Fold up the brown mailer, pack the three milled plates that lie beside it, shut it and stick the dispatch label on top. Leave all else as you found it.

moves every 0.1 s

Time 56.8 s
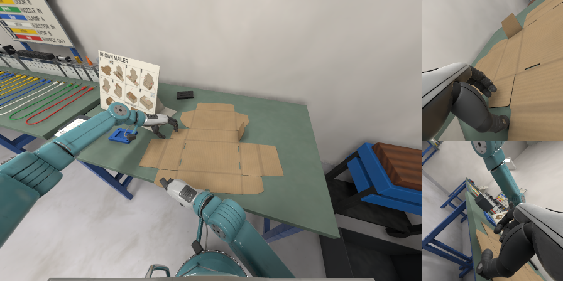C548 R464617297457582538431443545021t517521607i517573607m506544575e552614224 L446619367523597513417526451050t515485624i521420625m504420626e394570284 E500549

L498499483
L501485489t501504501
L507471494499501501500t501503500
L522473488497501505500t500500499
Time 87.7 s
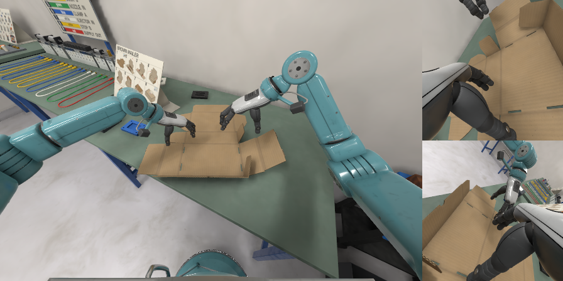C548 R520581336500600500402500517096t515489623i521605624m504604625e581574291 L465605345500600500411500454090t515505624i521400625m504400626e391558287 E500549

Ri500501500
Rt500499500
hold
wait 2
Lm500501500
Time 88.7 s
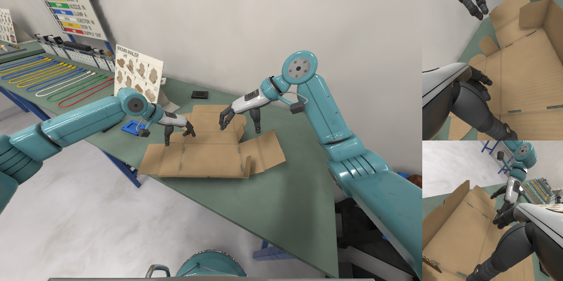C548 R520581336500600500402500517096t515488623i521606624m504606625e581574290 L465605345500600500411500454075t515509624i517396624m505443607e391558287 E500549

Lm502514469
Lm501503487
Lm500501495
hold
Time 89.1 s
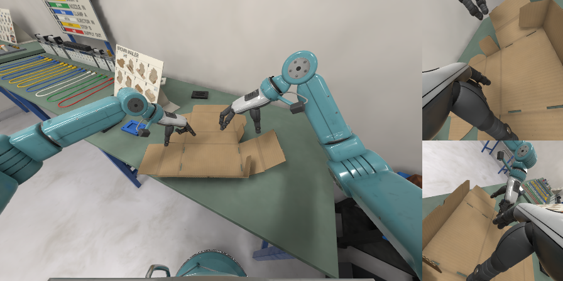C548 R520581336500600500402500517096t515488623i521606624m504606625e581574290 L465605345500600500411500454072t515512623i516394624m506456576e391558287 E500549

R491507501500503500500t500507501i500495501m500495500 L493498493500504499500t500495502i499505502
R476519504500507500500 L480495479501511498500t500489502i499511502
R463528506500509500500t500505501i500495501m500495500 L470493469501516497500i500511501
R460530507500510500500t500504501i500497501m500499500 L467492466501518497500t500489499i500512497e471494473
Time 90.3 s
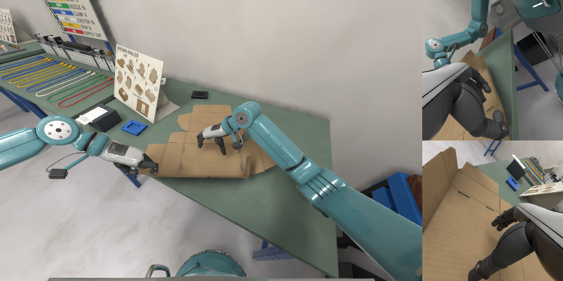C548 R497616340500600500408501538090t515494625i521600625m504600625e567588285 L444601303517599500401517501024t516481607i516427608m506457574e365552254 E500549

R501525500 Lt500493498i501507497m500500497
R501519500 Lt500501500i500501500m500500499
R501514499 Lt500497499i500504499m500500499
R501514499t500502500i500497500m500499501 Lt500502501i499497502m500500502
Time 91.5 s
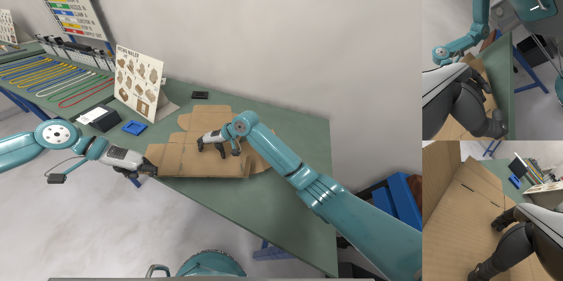C548 R496621341499600502408498538090t515492624i521597626m505597624e567590283 L444601303517598500402517501022t516479607i517428608m506457574e365552254 E500549

Ri501500500m500501501
Rt500504501i500501500
hold
Rt500503501 L500503500
L501515492
Ri500501500 L503530485
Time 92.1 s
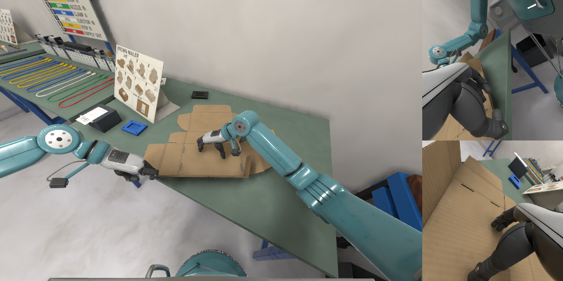C548 R496621341499600502408498538090t515492624i521597626m505597624e567590283 L444606300517598500402517501022t516479607i517428608m506457574e365553253 E500549

L503540489
L502542500
Rt500504501i501500500 L502535516e509516514
Rt500505501i500499500 L502523528
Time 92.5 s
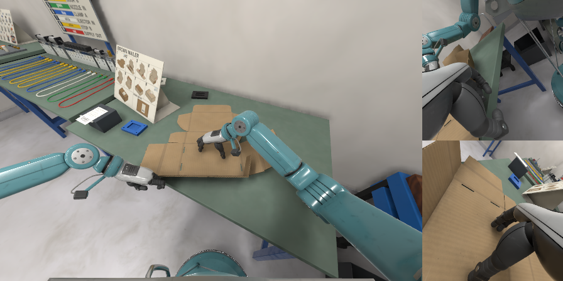C548 R496621341499600502408498538090t515492624i521597626m505598624e567590283 L446621302518598500402518501022t516479607i517428608m506457574e367559254 E500549

L502510536
L502502538
L505495538
Rt500504501i501500500 L510490536499500500500
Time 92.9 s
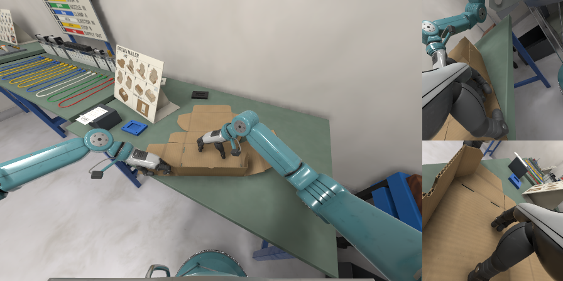C548 R496621341499600502408498538090t515492624i521597626m505598624e567590283 L447622315518598500402518501022t516479607i517428608m506457574e373564264 E500549

Rt500503501 L519489532497500500500
R502513499498500499500i500501500 L527491526495500501500i500499499
L534495514494501501500i500498499e524502529
Rt500504501i500501500 L537499503494501500500
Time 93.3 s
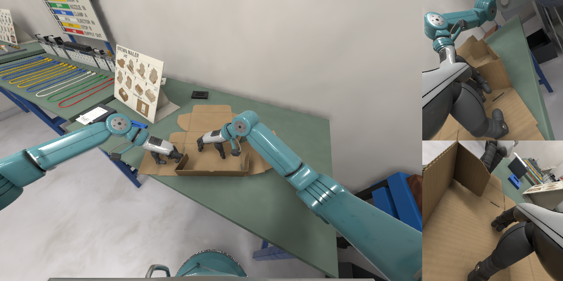C548 R496621341498600502408498539090t515492624i521598626m505597624e567591283 L459618325517598492402517501022t516479607i517428607m506457574e383566276 E500549

Rt500507501i500497500m499500501 L533503495494501500500
Rt500509502i500496501 L527505490495500500500
L520506488
Rt500507501i500498500 L514506488499500500500
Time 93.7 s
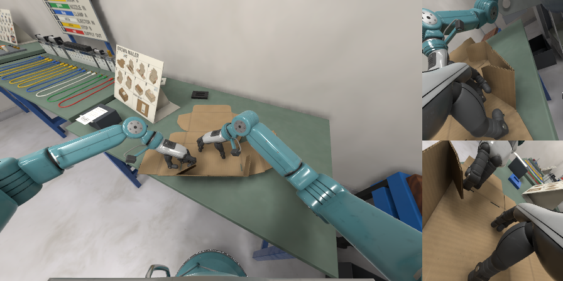C548 R496621341499600501408498538090t515492624i521597626m504597624e567590283 L470620320517598487402517501022t516479607i517427607m506457574e388568280 E500549

Rt500506501i500499500m500500501 L507504493
L501501500i500500501
Rt501505501m500501501 L490497510501500500500
Rt500504501i501500500 L479494519502500500500
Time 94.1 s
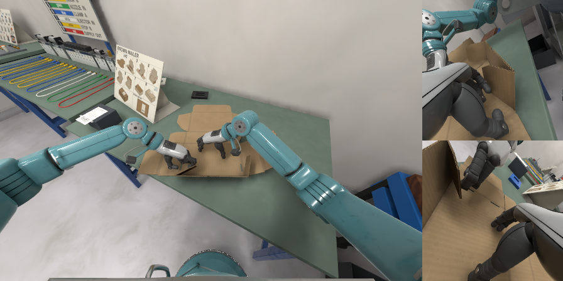C548 R496621341499600501408498538090t515492624i521597626m504597624e567590283 L468619322517598488402517501022t516479607i517427608m506457574e388568280 E500549

L470495518504499500500
Rt500503501i500501500 L466497512505499500500
L464500506506498501500e481491485
L465502506506496502500e481490484
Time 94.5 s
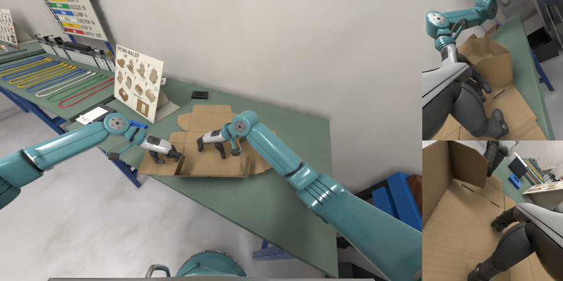C548 R496621341499600501408498538091t515492624i521598626m505597624e567590283 L454618326517599496401517500022t516479607i517427608m506457574e382566276 E500549

L469501519504492504500
L474501535502489505500
L482501545501488505500
R503513499 L489501548501488504500
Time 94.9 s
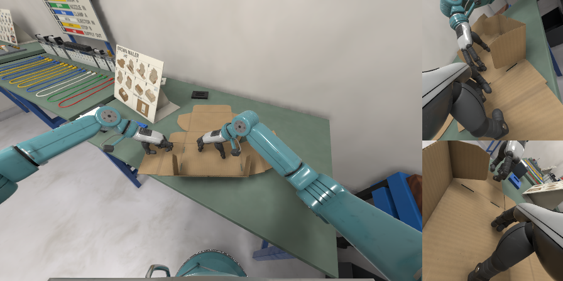C548 R496621341499600502408498538091t515492624i521598626m504597624e567590283 L444618338511599500402511487022t516479607i517427608m506457574e382564277 E500549

L499502549501488502500
Rm500502501 L507503549501489501500
L511504549500490500500e535498529
L510503546500491500500
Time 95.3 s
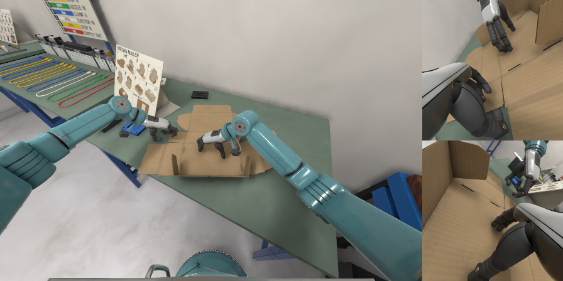C548 R496621341499600501408498538091t515492624i521598626m505597624e567590283 L446619361510599502405510470022t516479607i517427608m506457574e394564288 E500549

L507502530
L503502512501498500500
hold
hold
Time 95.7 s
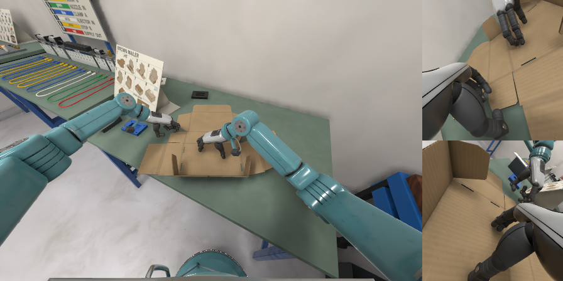C548 R496621341499600502408498538091t515492624i521598626m505598624e567590283 L447619366510599503406511467022t516479607i517427608m506457574e401563292 E500549

L501501501
hold
hold
L501502501
hold
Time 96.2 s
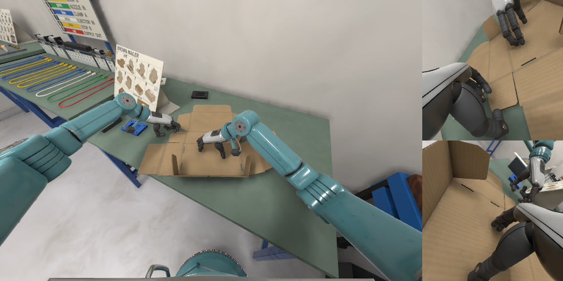C548 R496621341499600501408498538091t515492624i521598626m505598624e567590283 L447619366510599503406510467022t516479607i517427608m506457574e401563292 E500549

hold
hold
L500507502
L501514502
L502517502
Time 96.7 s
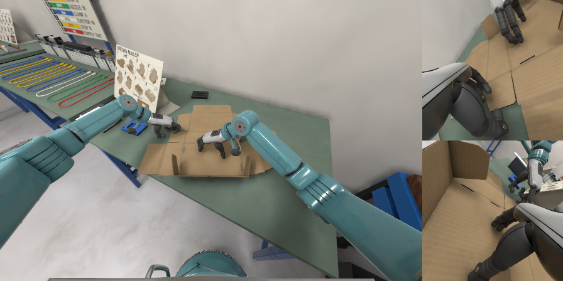C548 R496621341499600501408498538091t515492624i521598626m505598624e567590283 L447622366510599503406511467022t516479607i517427608m506457574e402565292 E500549

L502515502
L505510501
L506505501
R501513499 L508504500
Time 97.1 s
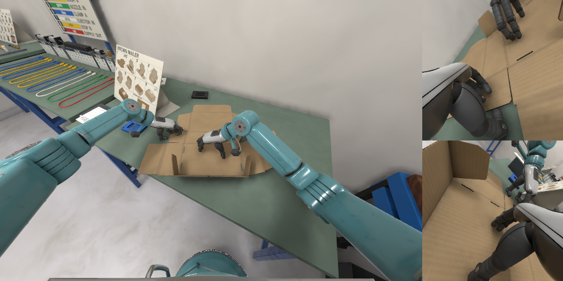C548 R496621341499600502408498538091t515492624i521598626m505598624e567590283 L449625366510599504406511467022t516479606i517427608m506457574e404566293 E500549

R500513499 L508504500t501500500
hold
L504504501
R501513499 Lt502499500
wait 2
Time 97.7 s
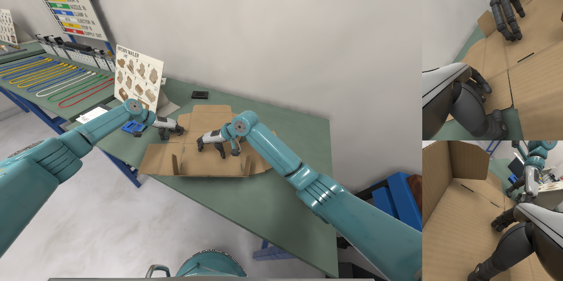C548 R496621341498600502408498539091t514491624i521598626m504596624e567591283 L450625366509599504406510467023t516480606i517427608m506457574e405566293 E500549

L503503500502501492500
L503501500505501485500t502498500
Rt501503501 L503500499506500482500
L503500500506500482500
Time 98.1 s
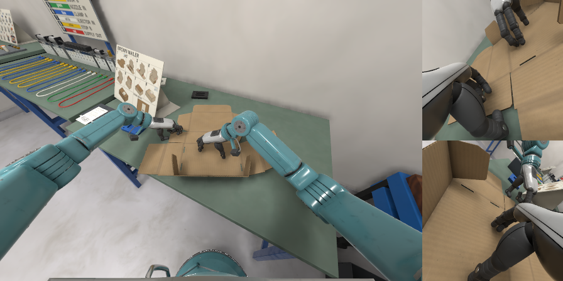C548 R496621341498600502408498539091t514491624i521598626m504596624e567591283 L451624366525596509409527468023t516480607i517427608m506457574e403570290 E500549

L503500500504500486500t503497500
Rt501504501 L504500500502500491500
Rt501505501i500499500m500502501 L504499500501500493500t503496499
Rt501506501 L505497500502500494500t503495499
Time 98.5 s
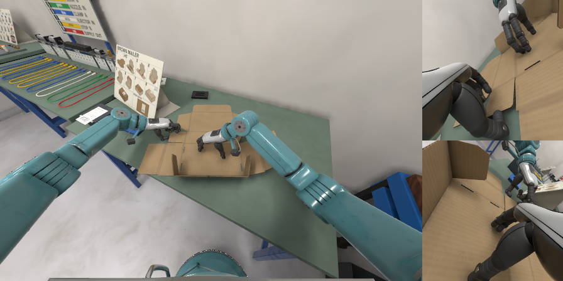C548 R496621341498600502408498539091t515490624i521598626m504596624e567591283 L451622366538591514414540470024t516481607i517427608m506457574e402573288 E500549

L505495500502500494500t503495498
Rt501505501i501500500 L506493500501500494500t503494498
Rm500503501 L507492500501500494500
Ri500501500 L508490500501501495500t503494499
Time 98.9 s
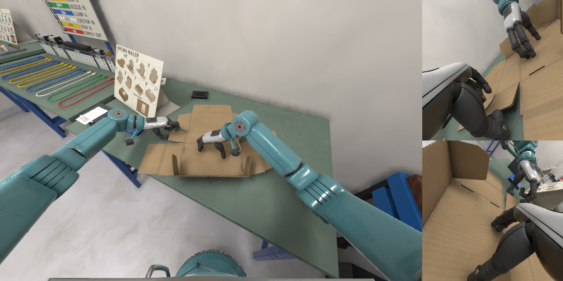C548 R496621341498600502408498538092t515490623i521598626m504596624e567591283 L451619366544589516416546470023t516480606i517427608m506457574e401574286 E500549

L510489500501501495500e497499498
L512488500502500495500t503494500e496499498
L514487500502500494500
L517487500
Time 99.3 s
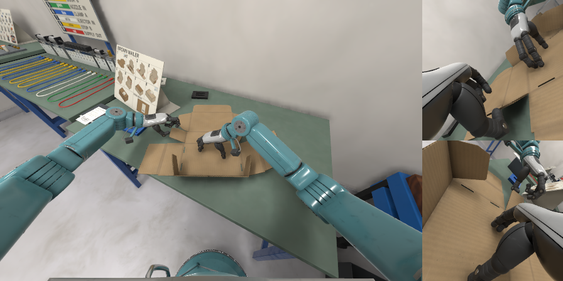C548 R496621341498600502408498539092t515490623i521598626m504596624e567591283 L454612366550584518420554472021t517478605i517427608m506457574e399574286 E500549

R502513499 L520492500498500504500
R504513499 L522495501495500512500t502498502
L524499501493500516500t501501503
L524503501493500517500t501503504
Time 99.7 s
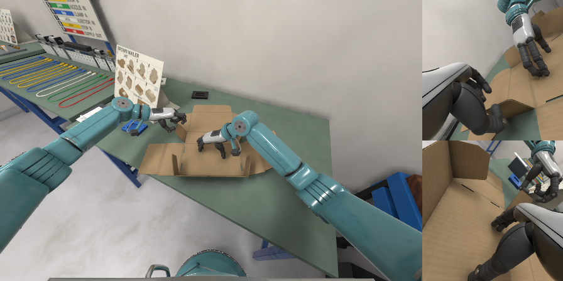C548 R496621341499600502408498538092t515491624i521599626m504597624e567590283 L461608366539591513414541470015t519472603i517427608m506457574e399568289 E500549

L523508501494500518500t500505505
L524512500494500518500t499507506
L526516500493500518500t498510506
L526520500494500517500t497512507
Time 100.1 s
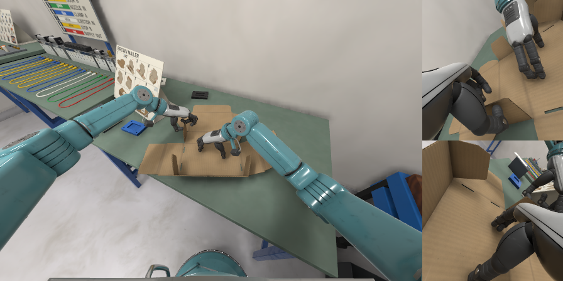C548 R496621341499600501408498538092t515491624i521599626m505597624e567590283 L470611366514599504407515467020t518477607i517427608m506457574e407561296 E500549

L529512502496500513500t498506502
L528513501497500509500t499502500e531493512
L525515501499500505500
L520515502t500499498
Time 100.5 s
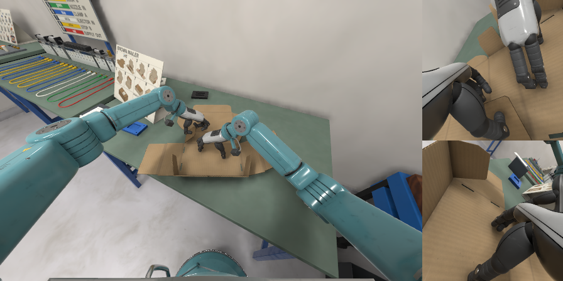C548 R496621341499600501408498538092t515491624i521599626m505597624e567590283 L481616365500600500406500467026t516483609i517427608m506457574e420559301 E500549

L515516501500500500500t500498498
L511515501t500497498
L506510501
L501503501t500497499
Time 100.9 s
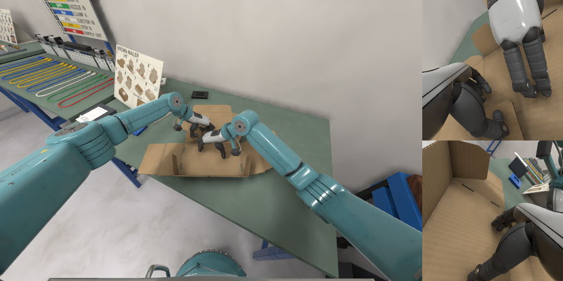C548 R496621341499600501408498538092t515491624i521599626m505597624e567590283 L485621365500600500406500467024t516480607i517427608m506457574e425561301 E500549

L491491501t501498499
L483479502t501498499
L478473502
L478472501
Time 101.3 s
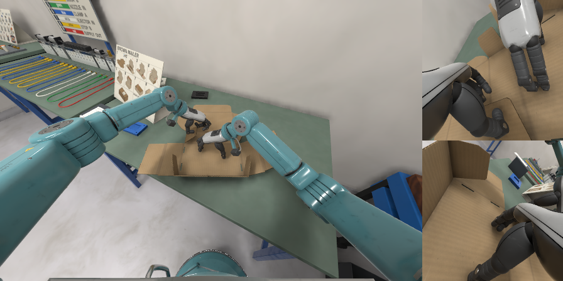C548 R496621341499600501408498538092t515491624i521599626m505597624e567590283 L480614366500600500406500467021t517478606i517427608m506457574e419558301 E500549

L479472500500502500500t500500501
L479472499501506500500t500501501e482484498
L479478497502511500500
L479484494503516501500
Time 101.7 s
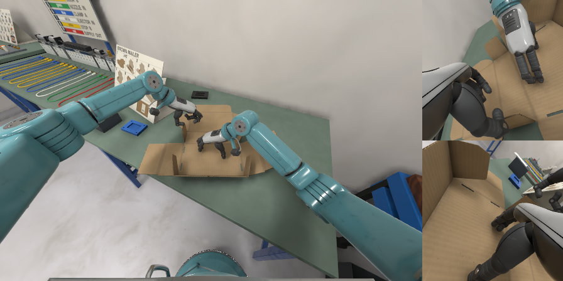C548 R496621341499600501408498538092t515491624i521599626m505597624e567590283 L471602365500600503403501475022t517479606i517427608m506457574e411552300 E500549

L479488493503518501500
L481488494503517501500
L488493497502511500500
L496498500500504500500
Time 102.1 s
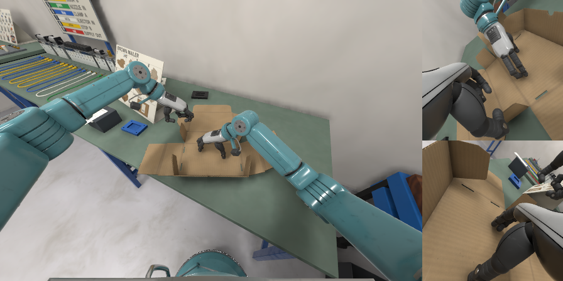C548 R496621341499600501408498538092t515491624i521599626m505597624e567590283 L463597362500600508400500497022t517479606i517427608m506457574e407551299 E500549

hold
hold
hold
L500502501t500500501i500499502m500500501
Lt501505508i500493510m500499511
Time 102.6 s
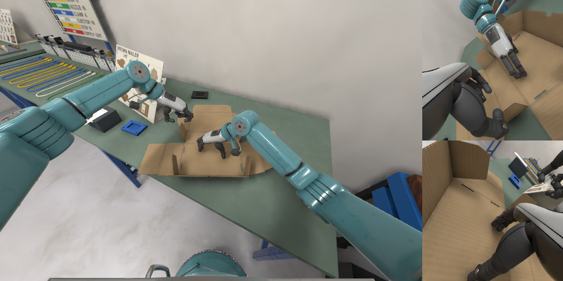C548 R496621341499600501408498538092t515491624i521599626m505597624e567590283 L463597362500600507400500498023t517479607i517426610m506457575e407551299 E500549

Lt501516516i501480516m499491532
L500501501t499527515i502474513m498462546
Lt501527508i504480506m498441537
Lt498517501i502491501m499449517
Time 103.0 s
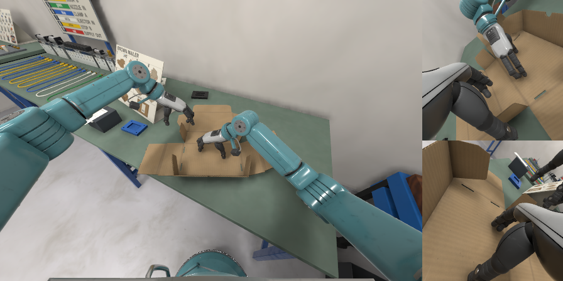C548 R496621341499600501408498538092t515491624i521599626m505597624e567590283 L463597362500600507400500498089t518508624i519397625m504411626e407551299 E500549

Li503495499m500475501
Lm500490499
Lt499501500
hold
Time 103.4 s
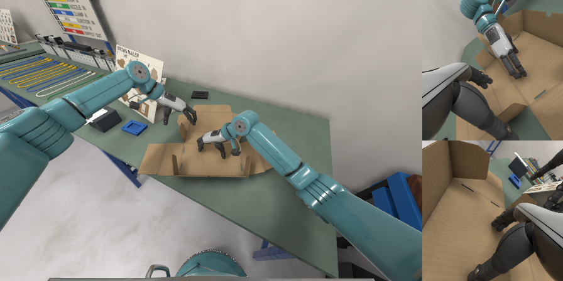C548 R496621341499600501408498538092t515491624i521599626m505597624e567590283 L463597362500600507400500498096t516512623i521394624m504394625e407551299 E500549

L500503501t499495501i500508501m500508500
L500507501t499489501i500512501m500512500
L500510502t500487501i500513501m500511500
L500510502t500489501i500512500m500512500
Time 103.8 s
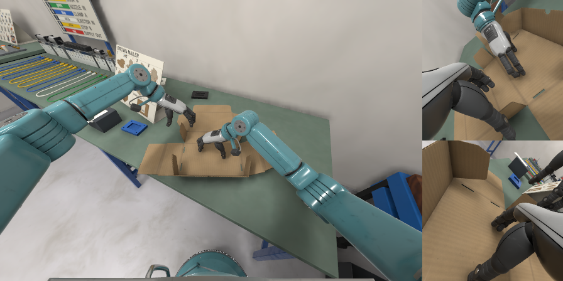C548 R496621341499600501408498538092t515491624i521599626m505597624e567590283 L463600362500600507400500497080t515502624i521408626m504406625e407552299 E500549

L500510501i500512500m500512500
L500511501i500511500m500512500
L500511502t500498498i500511500m500512500
L500510502t500494499i500512500m500512500
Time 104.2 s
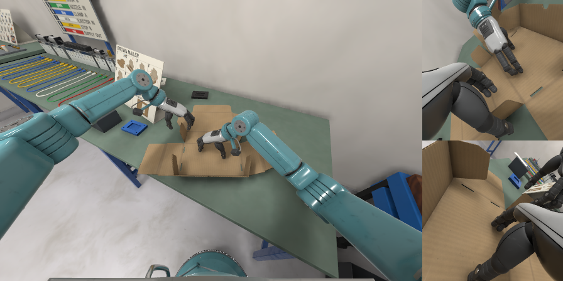C548 R496621341499600501408498538092t515491624i521599626m505597624e567590283 L463604362500600507400500498058t515495625i521423626m504422626e408554298 E500549

L500510501t500491500i500512500m500512500
L500511501t500489500i500513500m500513500
L500511501t500489500i500506500m500511500
L500510501t500489500i500506500m500506500
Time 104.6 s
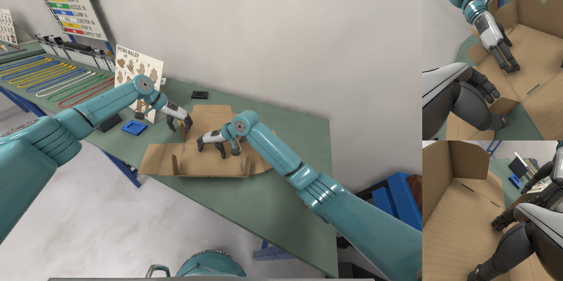C548 R496621341499600501408498538092t515491624i521599626m505597624e567590283 L463608362500600507400500498031t515482625i521435626m504437626e408556298 E500549

L500510502t500488500m500503500
L501510502t500488500
L501508501t500491498i500506498m500503499
Lt500498500i500500499m500500499
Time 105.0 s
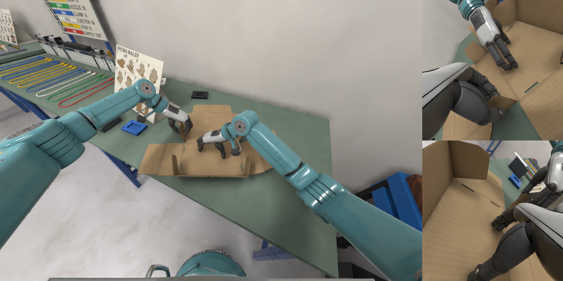C548 R496621341499600501408498538092t515491624i521599626m505597624e567590283 L463611362500600507400500497014t515469624i521441625m504439625e409558298 E500549

L500502501t500498500i500499500
Li500497501
hold
Lt500497500i500502500m500502501
L501501501t500495500i500505500m500504501
L502501501t500495500i500505500m500505500
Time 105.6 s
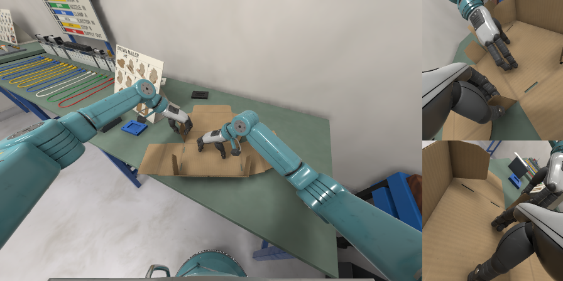C548 R496621341499600501408498538092t515491624i521599626m505597624e567590283 L463611362500600507400500497012t515467624i521440625m504440626e409558298 E500549

L503501501t500495500i500505500m500506500
L503501501t500495500i500506500m500506500
L503501502t500495500i500506500m500505500
L503501502t500499499i500503499m500501499
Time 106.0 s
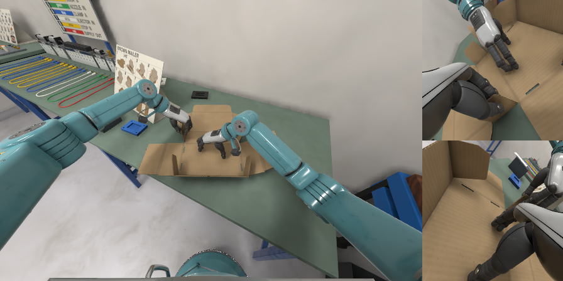C548 R496621341499600501408498538092t515491624i521599626m505597624e567590283 L465611362500600507400500498001t515462625i521447626m504446626e410558298 E500549

Lt501486494i499508496m501505497
Lt503472486i498516491m501509494
Lt505464480i498522488m501512493
hold
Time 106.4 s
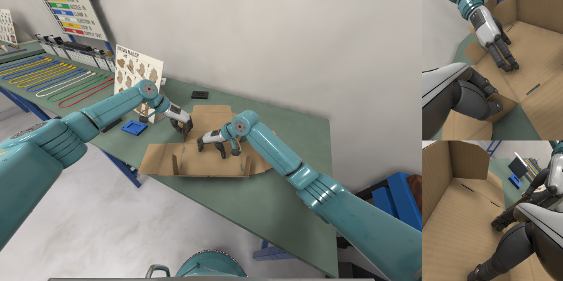C548 R496621341499600501408498538092t515491624i521599626m505597624e567590283 L465611362500600507400500498000t516459623i521448625m505447625e410558298 E500549

hold
Lt504467482i498522488
hold
L499500500501500501500
L499500497507500501500e483498494
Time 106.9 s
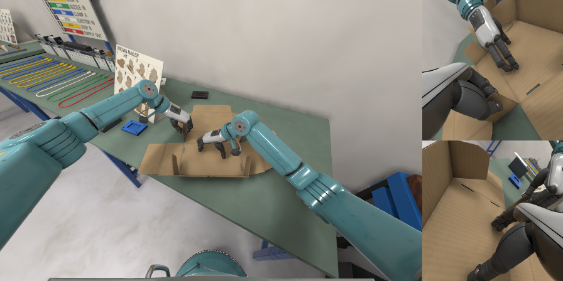C548 R496621341499600501408498538092t515491624i521599626m505597624e567590283 L465611362500600509400500498000t516459623i521448625m506447625e410558298 E500549

L499499493513500501500
L499499490517500500500
L500499489517500500500
L500500488517500500500
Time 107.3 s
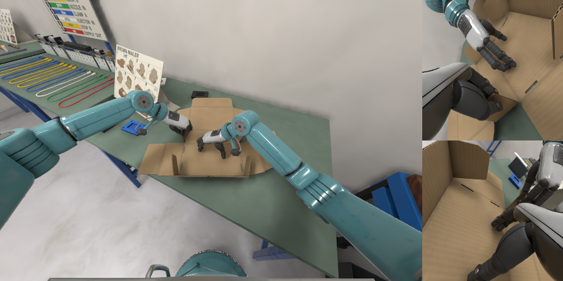C548 R496621341499600501408498538092t515491624i521599626m505597624e567590283 L465610359499595532400500497000t515459623i521448625m506447625e398558292 E500549

L500501488517500500500
L500502487517501501500
L500503487516501501500
L500504484513501500500
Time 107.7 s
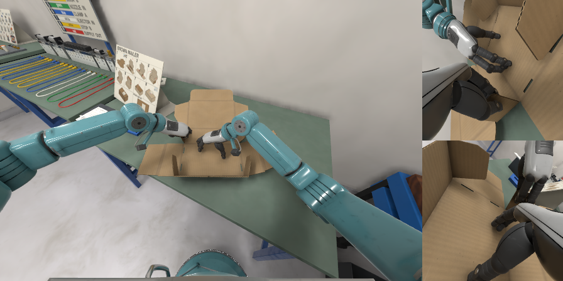C548 R496621341499600501408498538092t515491624i521599626m505597624e567590283 L465610355498584555400500498000t515459623i521448625m506447625e389560285 E500549

L500506482510500500500
L501509481505500500500t506467481m499512493e489504488
L501511481
L500514482
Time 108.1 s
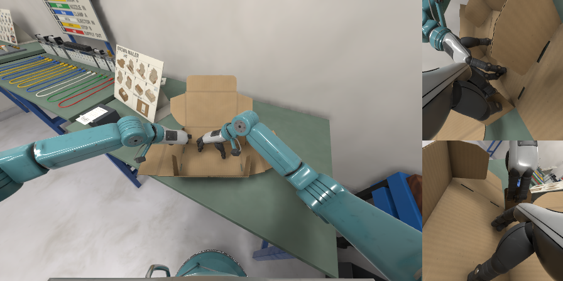C548 R496621341499600501408498538092t515491624i521599626m505597624e567590283 L465612349499579562400500498000t514459623i521448625m504448624e384562280 E500549

L499515484t507466481m501511495
L499513489
hold
hold
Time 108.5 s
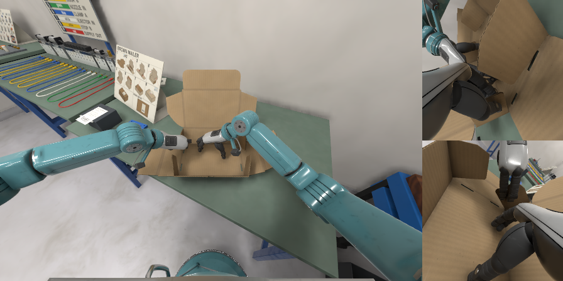C548 R496621341499600501408498538092t515491624i521599626m505597624e567590283 L465614346499579562400501498000t513459623i521448625m504447624e383563278 E500549

hold
L500503503
L500500508
L500498511
L500497512t509466481
